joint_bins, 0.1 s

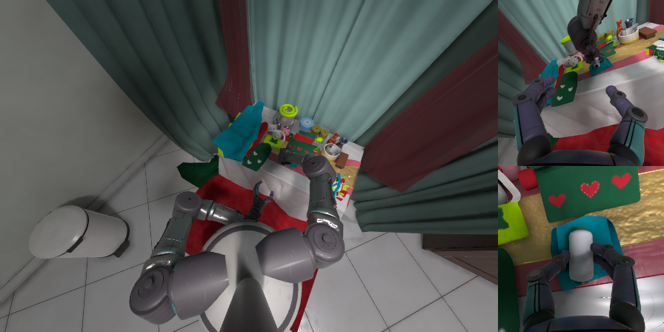R joints 78 35 51 58 59 44 15, 449 -350 38, 37 -44 -82, -77 -64 0, 21, tips 0 -17 96, 8 15 96, -8 17 97. L joints 64 -3 61 109 -26 81 -16, 263 -146 166, 76 -62 -19, -62 -62 -47, 57, tips 0 34 96, 8 -34 96, -8 -34 97. Torso joints 19. Camera 43 -16 822, 46 -12 -88, -25 -97 0

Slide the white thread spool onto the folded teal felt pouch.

126 124 130 118 135 129 122 19 128 128 128 128 128 128 128 128 128 128 128 128 128 128 128 128 173 128 128 128 128 128 128 128 128 128 128
